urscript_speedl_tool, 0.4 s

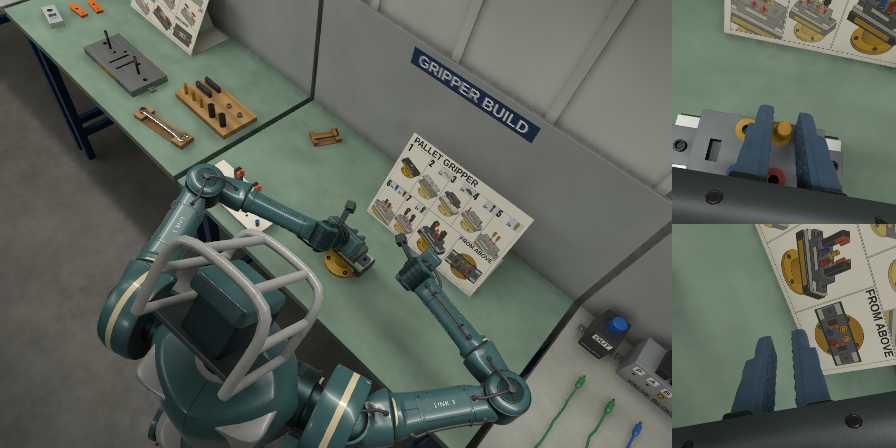R 350 1078 638, 31 75 58, 67 -61 43, 14. L 190 1117 742, 53 69 49, 68 0 -73, 18. Base. Camera 1253, 9 82 57, 99 -11 0

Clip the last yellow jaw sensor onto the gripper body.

speedl(in_tool([0.000, 0.000, 0.000, 0.00, 0.00, 0.00]), a=5) # right
rq_move(222) # right
speedl(in_tool([0.022, -0.030, -0.087, 0.01, 0.00, -0.01]), a=5) # left
rq_move(213) # left
set_base([0.000, 0.000, 0.000])
